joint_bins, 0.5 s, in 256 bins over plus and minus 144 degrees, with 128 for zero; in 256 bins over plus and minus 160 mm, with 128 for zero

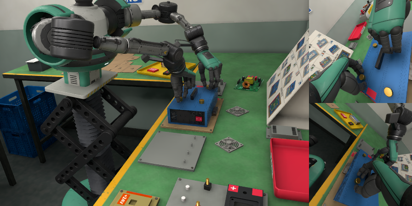R joints 108 45 -113 114 106 -38 -26, 414 -27 93, 1 -1 -100, 9 100 -1, 27, tips 16 25 125, 24 68 125, 6 68 125, -10 41 64, -22 40 57. L joints 94 56 -99 114 67 -47 26, 495 110 90, 0 2 -100, -77 64 1, 27, tips 15 -26 124, 24 -68 125, 6 -68 126, -10 -41 64, -22 -40 56. Torso joints 241. Base. Camera 670 -931 492, -34 85 -41, 94 34 -8

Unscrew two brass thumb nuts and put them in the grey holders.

133 127 123 138 89 125 191 72 128 128 128 128 128 128 128 128 128 128 127 129 129 128 129 126 124 131 116 160 123 76 73 128 128 128 128 128 128 128 128 128 128 129 129 128 128 130 127 128 128 128
